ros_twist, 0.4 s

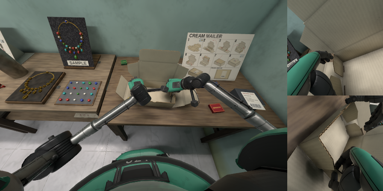R 481 -235 34, 44 -22 -87, 22 97 -13, 0, tips 19 36 105, 19 50 107, 6 45 62, -10 42 56, -22 42 51. L 464 -31 79, 21 1 -98, -97 -8 -21, 96, tips 15 21 118, 21 -113 120, 4 -114 121, -12 -114 117, -28 -112 97. Base. Head -7 49. Camera 120 -9 525, 57 -8 -82, -12 -99 1

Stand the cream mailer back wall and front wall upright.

right_twist: {linear: {x: 0.000, y: 0.000, z: 0.000}, angular: {x: 0.00, y: 0.00, z: 0.00}}
right_gripper: {position: 0.000}
right_thumb: {thumb_x: 0.000, thumb_y: 0.000, thumb_z: 0.000}
right_index: {index_x: 0.000, index_y: 0.000, index_z: 0.000}
right_middle: {middle_x: 0.000, middle_y: 0.000, middle_z: 0.000}
right_ring: {ring_x: 0.000, ring_y: 0.000, ring_z: 0.000}
right_little: {little_x: 0.000, little_y: 0.000, little_z: 0.000}
left_twist: {linear: {x: 0.007, y: -0.010, z: -0.021}, angular: {x: -0.03, y: 0.32, z: 0.03}}
left_gripper: {position: 0.096}
left_thumb: {thumb_x: 0.000, thumb_y: 0.000, thumb_z: 0.000}
left_index: {index_x: 0.000, index_y: 0.000, index_z: 0.000}
left_middle: {middle_x: 0.000, middle_y: 0.000, middle_z: 0.000}
left_ring: {ring_x: 0.000, ring_y: 0.000, ring_z: 0.000}
left_little: {little_x: 0.000, little_y: 0.000, little_z: 0.000}
cmd_vel: {linear: {x: 0.000, y: 0.000}, angular: {z: 0.000}}
head: {pan: 0.00, tilt: 0.00}
